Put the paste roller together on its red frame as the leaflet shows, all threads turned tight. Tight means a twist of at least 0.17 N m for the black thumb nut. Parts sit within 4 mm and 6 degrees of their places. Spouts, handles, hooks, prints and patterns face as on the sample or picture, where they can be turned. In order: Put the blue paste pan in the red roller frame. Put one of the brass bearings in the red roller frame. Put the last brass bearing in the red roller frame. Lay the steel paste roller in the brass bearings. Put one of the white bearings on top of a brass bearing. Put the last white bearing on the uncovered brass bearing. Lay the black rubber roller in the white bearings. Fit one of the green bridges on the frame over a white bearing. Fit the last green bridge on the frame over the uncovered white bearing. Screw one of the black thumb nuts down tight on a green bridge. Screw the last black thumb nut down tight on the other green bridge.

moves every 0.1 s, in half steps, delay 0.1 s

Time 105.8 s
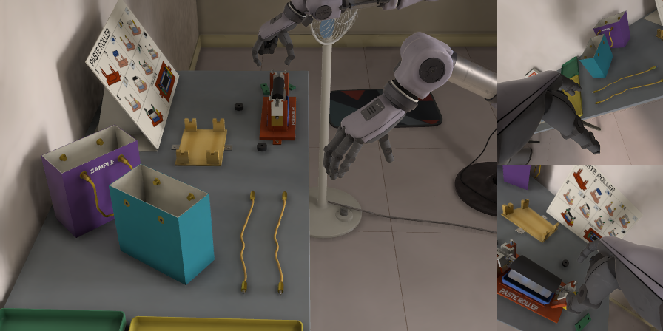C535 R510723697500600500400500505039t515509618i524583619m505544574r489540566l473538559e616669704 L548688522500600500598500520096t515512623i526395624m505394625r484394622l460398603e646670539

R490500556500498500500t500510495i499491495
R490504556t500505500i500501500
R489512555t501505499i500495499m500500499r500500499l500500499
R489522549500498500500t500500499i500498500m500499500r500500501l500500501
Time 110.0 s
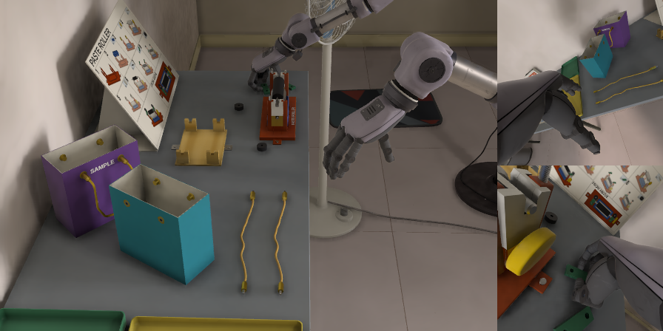C535 R505761723499600501400499500006t515531608i522560609m505544570r489540562l473538556e594668704 L548688522500600500598500520096t515512623i526395624m505394625r484394622l460398603e646670539

Rm500500497r500500497l500500498
R503498500
R503480500m500500497r500501497l500501498
R500452500
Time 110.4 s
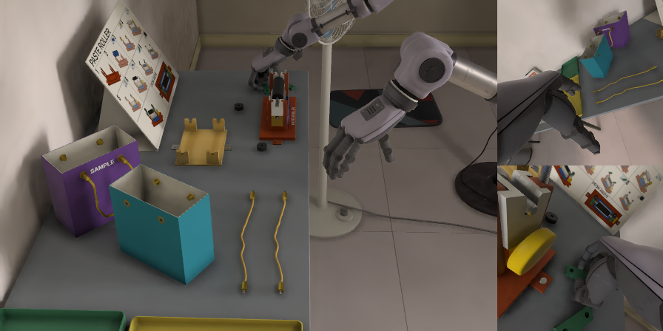C535 R505760723499600500400499500006t515531608i522560609m505544567r489540559l473538554e594668704 L548688522500600500598500520096t515512623i526395624m505394625r484394622l460398603e646670539

R498420501t502511495i499489494m500500497l500501498
R500400500t502510496m500501498r500501499l500501498
R500392500i499490495m500501498
R502398499r500502499l500501499
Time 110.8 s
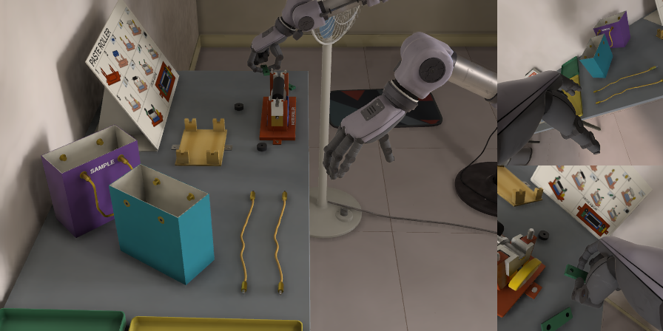C535 R505742723499600501400499500006t516531608i522560609m505544564r488542556l472539552e603665713 L548688522500600500598500520096t515512623i526395624m505394625r484394622l460398603e646670539

R503424492499492498500t501509496
R507454483499482498500
R506476479499472498500t501508497i499491495
R507490481500464500500t502508497
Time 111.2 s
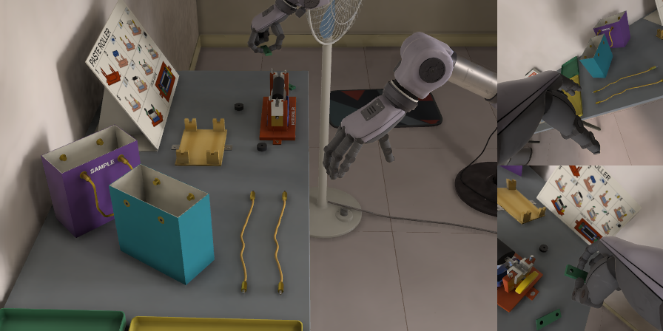C535 R506727720500600501400500491006t515531608i522560610m505545563r488543556l472540551e609659723 L548688522500600500598500520096t515512623i526395624m505394625r484394622l460398603e646670539

R507498481498462501500
R509502477498462501500
R509502477500464500500
R507502475499462498500
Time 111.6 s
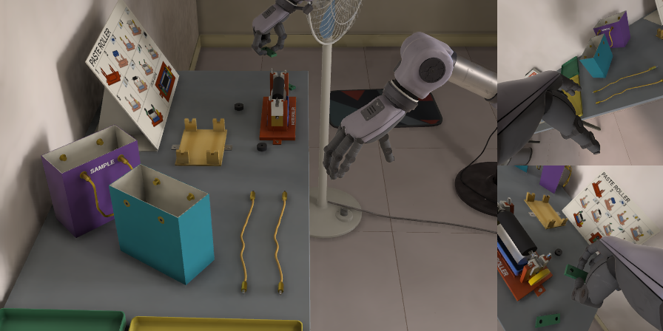C535 R508727715499600501407499463006t516531608i522560610m505545563r488543556l472540551e608656727 L548688522500600500598500520096t515512623i526395624m505394625r484394622l460398603e646670539

R509502477499462498500
R509502477500462500500
R510504475500462500500
R507504475500462500500
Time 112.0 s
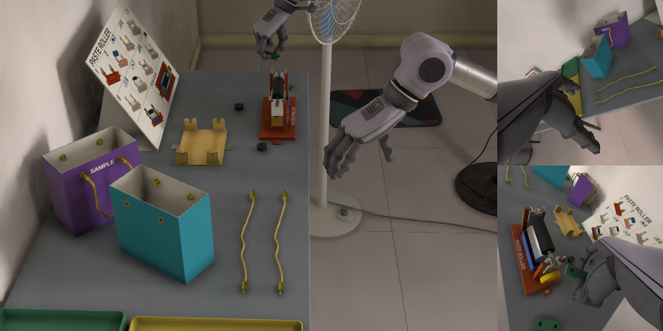C535 R510728710499600501421500438006t516531608i522560610m505545563r488543556l472540551e605655728 L548688522500600500598500520096t515512623i526395624m505394625r484394622l460398603e646670539

R507502475499462498500
R510502475499462498500
R510504475500462500500
R509504477500464500500
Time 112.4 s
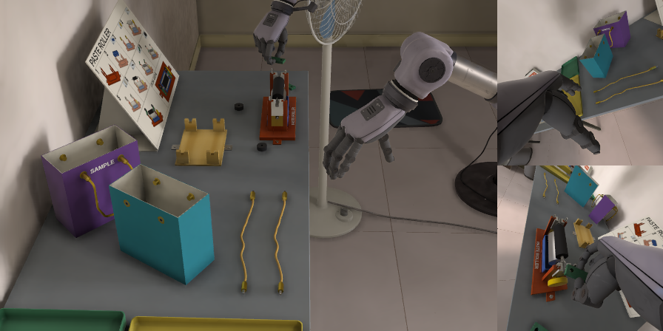C535 R512728705499600500442500418006t516531608i522560610m505545563r488543556l472540551e601656727 L548688522500600500598500520096t515512623i526395624m505394625r484394622l460398603e646670539

R509502477500462500500
R507502478500464500500
R507502481499472498500
R505502485499478498500
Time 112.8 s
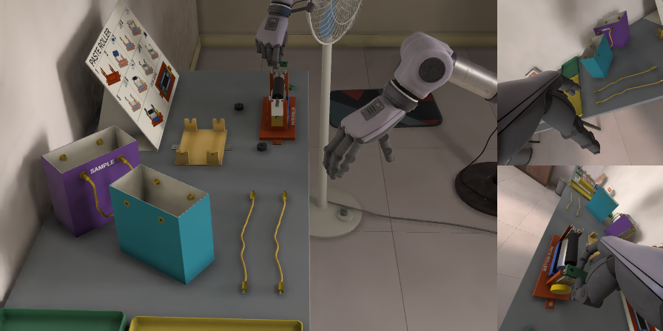C535 R513729699499600500466499406006t516531608i522560610m505545563r488543556l472540551e597658723 L548688522500600500598500520096t515512623i526395624m505394625r484394622l460398603e646670539

R502500493500488500500
R500500497502496499500
hold
R500500500500500500500
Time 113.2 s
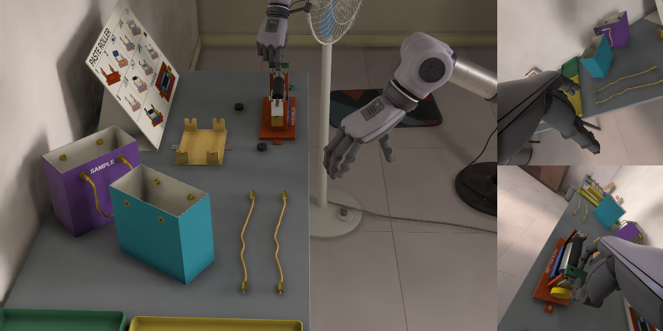C535 R514729698499600500474500403006t516531608i522560610m505545563r488543556l472540551e595659721 L548688522500600500598500520096t515512623i526395624m505394625r484394622l460398603e646670539

hold
hold
R500506500
R501510502497500500500
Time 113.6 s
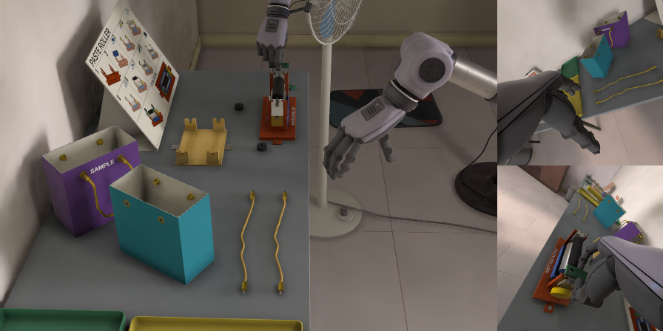C535 R514729698499600500474500403006t516531608i522560610m505545563r488543556l472540551e595659721 L548688522500600500598500520096t515512623i526395624m505394625r484394622l460398603e646670539

R500512500
R498510501
hold
R500502500
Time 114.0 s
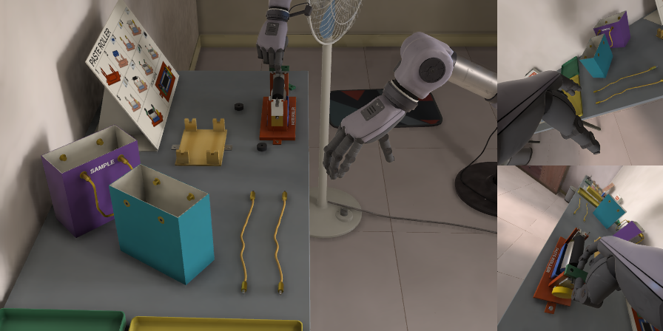C535 R514732698499600499474498403006t516531608i522560610m505545563r488543556l472540551e594660720 L548688521500600500598500520096t515512623i526395624m505394625r484394622l460398603e646670539

hold
hold
R500504500
R500508500
R500510500
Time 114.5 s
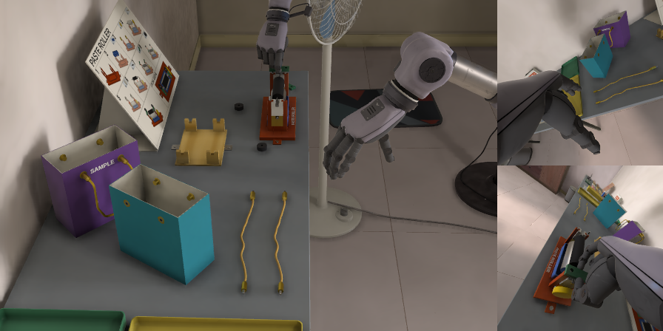C535 R514732698499600499474498403006t516531608i522560610m505545563r488543556l472540551e594660720 L548688522500600500598500520096t515512623i526395624m505394625r484394622l460398603e646670539

R500510500
hold
hold
hold
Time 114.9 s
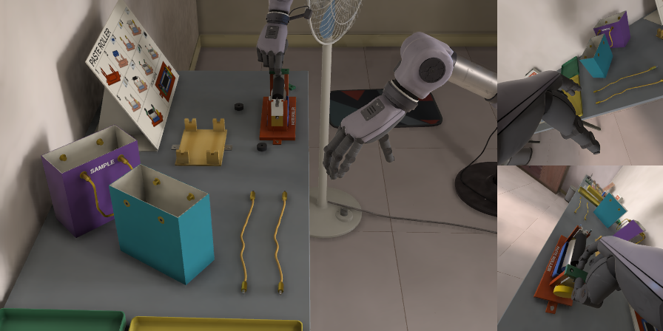C535 R514734698499600498474498403006t516531608i522560609m505545563r488543556l472540551e594660718 L548688522500600500598500520096t515512623i526395624m505394625r484394622l460398603e646670539

Rt501507498i499493496
Rt501503499i500497498
Rt500499500i500501500
hold
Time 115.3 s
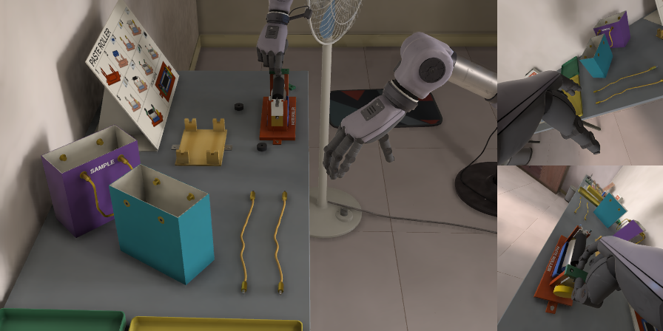C535 R514734698499600499474498403006t515531608i522560609m505545563r488543556l472540551e594660719 L548688522500600500598500520096t515512623i526395624m505394625r484394622l460398603e646670539

Rt500499500i500501500
Rt500499500i500501500
Rt500498500i500502500
Rt500496500i500505500
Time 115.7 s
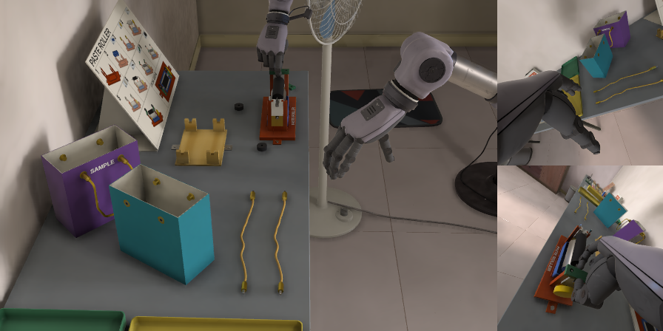C535 R514734698499600499474498403009t515529608i522562610m505545563r488543556l472540551e594660719 L548688522500600500598500520096t515512623i526395624m505394625r484394622l460398603e646670539

hold
Rt500499500
hold
hold
R500478500t500498500i500504500m500499504r500498504l500499503
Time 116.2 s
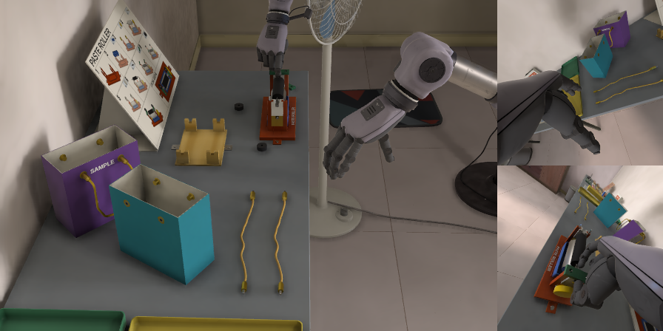C535 R514734698499600499474498403014t515526608i523566609m505545563r488543556l472540551e594660719 L548688522500600500598500520096t515512623i526395624m505394625r484394622l460398603e646670539

R500454503i500505500m500498507r500497506l500499504
R502442517501506502500i500502500m500499508r500497507l500499505
R503448531500514500500m500500506r500499506l500499505
R509470553500524500500i500499500m500501504r500500504l500499504
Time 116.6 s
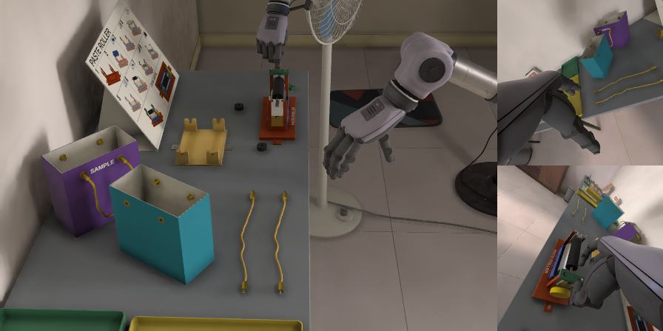C535 R514726699499600499473499404017t515525608i523570609m505543569r489540561l473539555e596657724 L548688521500600500598500520096t515512623i526395624m505394625r484394622l460398603e646670539

R511496570500532500500i500499500
R510520573499536498500m500500502r500500501
R509534569500538500500l500500501
R510548560502538499500
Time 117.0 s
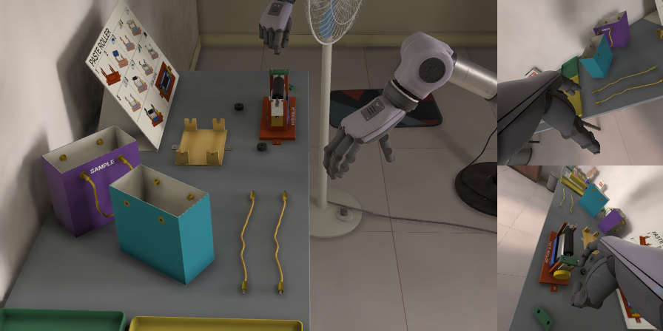C535 R516724713499600499452499412017t515524608i523569609m505544574r489540565l473538559e601647736 L548688522500600500598500520096t515512623i526395624m505394625r484394622l460398603e646670539

R509560553502538499500
R507566544500536500500
R506564540501534502500
R505552533503526500500
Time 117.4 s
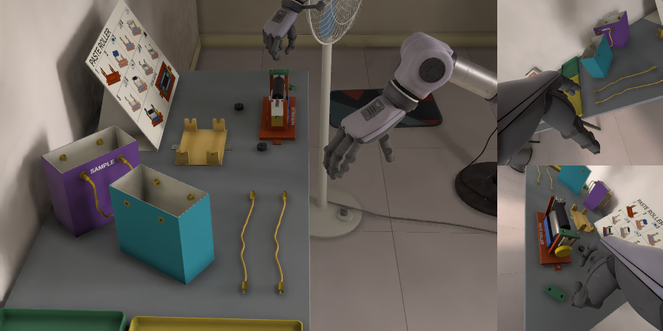C535 R518736725500600499429500429017t515524608i523569609m505543574r489540566l473538560e604649735 L548688522500600500598500520096t515512623i526395624m505394625r484394622l460398603e646670539

R503534519503516500500
R499516508501510502500
R501506504
hold
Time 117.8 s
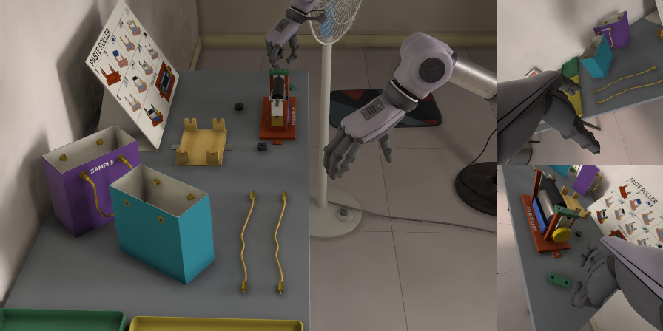C535 R519744730500600500420500441017t515524608i523569609m505543574r489540566l473538560e603652731 L548688522500600500598500520096t515512623i526395624m505394625r484394622l460398603e646670539

hold
hold
R503516495
R506532492
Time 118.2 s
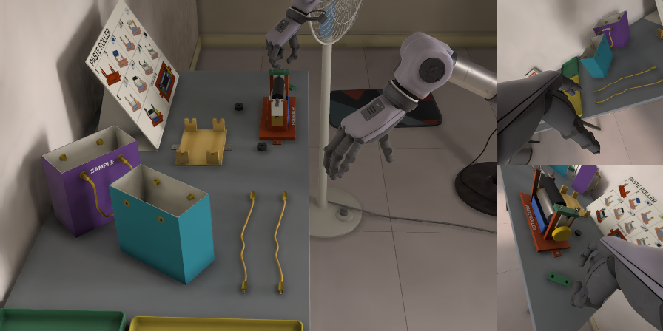C535 R519744730499600501419500441017t515524608i523569609m505543574r489540566l473538560e604652731 L548688522500600500598500520096t515512623i526395624m505394625r484394622l460398603e646670539

R508546488499500498500
R508550491
R506546492
R503540495
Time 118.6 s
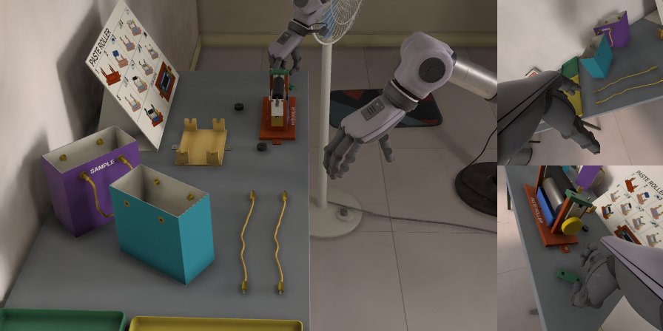C535 R520754728500600500419500441017t515524608i523569609m505543574r489540566l473538560e600657725 L548688521500600500598500520096t515512623i526395624m505394625r484394622l460398603e646670539

R503534497
R502524499
R500512500
hold
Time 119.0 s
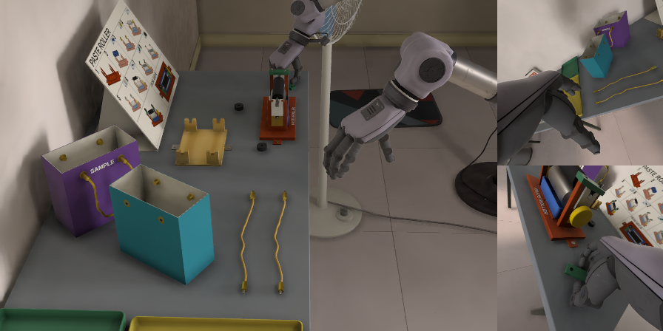C535 R521761727500600500419500441017t515524608i523568609m505543574r489540566l473538560e595660720 L548688522500600500598500520096t515512623i526395624m505394625r484394622l460398603e646670539

hold
Rt500501500i500499500
Rt500504500i500496500
hold
Rt500504500i500496500
Ri500496501
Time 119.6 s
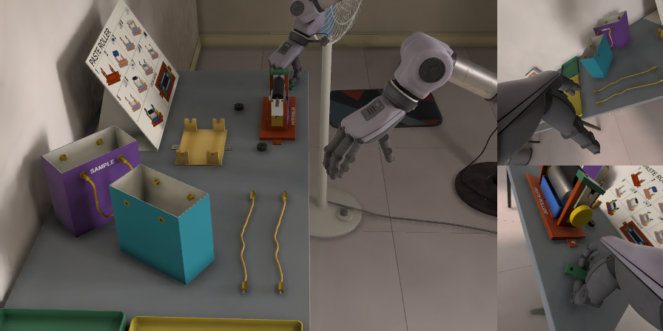C535 R521761727500600500419500441012t515527608i523565609m505543574r489540566l473538560e595660720 L548688522500600500598500520096t515512623i526395624m505394625r484394622l460398603e646670539

Ri500496501
Rt500502500
Rt500503500i500498500
Rt500501500i500497499
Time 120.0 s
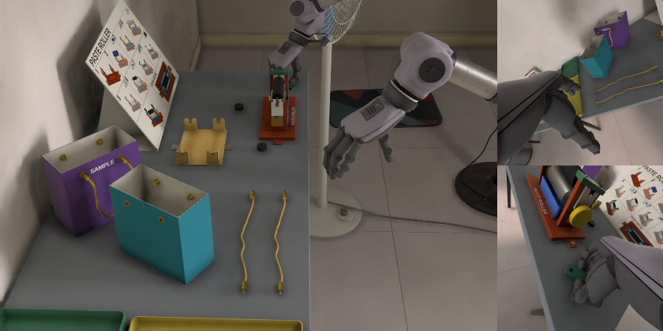C535 R521761727500600500419500441008t515529608i522561610m505543574r489540566l473538560e595660720 L548688522500600500598500520096t515512623i526395624m505394625r484394622l460398603e646670539

Rt501505497i500493496m500500497r500500498l500500498
Rt501510496i499489494r500500497
Rt501511495m500500497r500500497l500500497
Rt502512496i499488495m500500497r500500497
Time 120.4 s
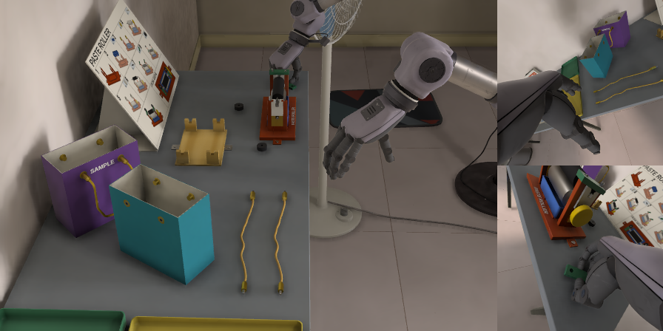C535 R521761728500600500419500441006t515530607i522560609m505543572r489540564l473538558e595660720 L548688522500600500598500520096t515512623i526395624m505394625r484394622l460398603e646670539

Rm500500497r500500497l500500498
Ri499488494m500500497r500500497l500500498
Rt502511496i499489494m500500497r500501497l500500498
Rt502509496i499491495m500500497r500501497l500500498
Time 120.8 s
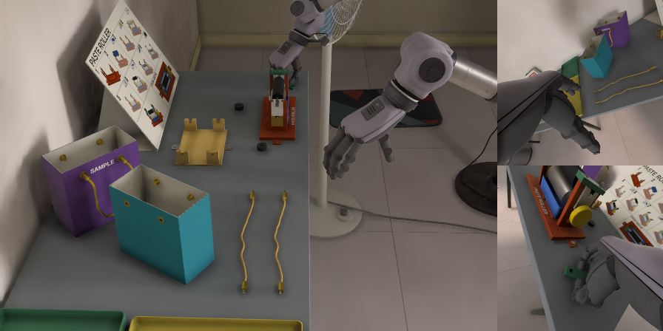C535 R521761727500600500419500441006t515531608i522559610m505543568r489540560l473538555e595660720 L548688522500600500598500520096t515512623i526395624m505394625r484394622l460398603e646670539

R500498500t502508497i500492496m500500497l500501498
R500484500t502507497i500493496m500500497r500501498l500501498
R500464503m500501498l500501498
R500438503t501506498m500501498r500501499
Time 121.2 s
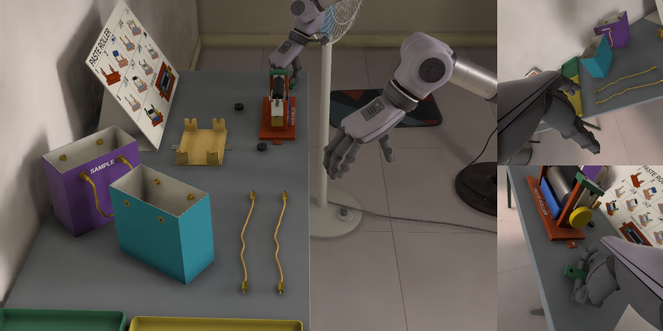C535 R521759727500600500419500441006t515530608i522559610m505543565r488541557l473539553e596659721 L548688521500600500598500520096t515512623i526395624m505394625r484394622l460398603e646670539

R500420500i499494497m500501499r500501499l500501499
R500412500
R500410500l500501499
R500418500
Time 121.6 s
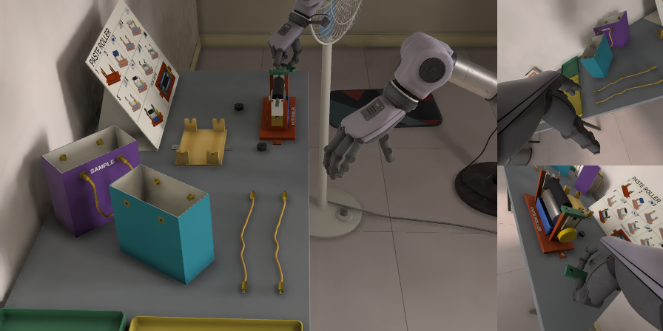C535 R521743728500600500419500441007t515530608i522559610m505545563r488543556l472540551e606652731 L548688521500600500598500520096t515512623i526395624m505394625r484394622l460398603e646670539

R499430498
R500452500
R500468500t502505498
hold
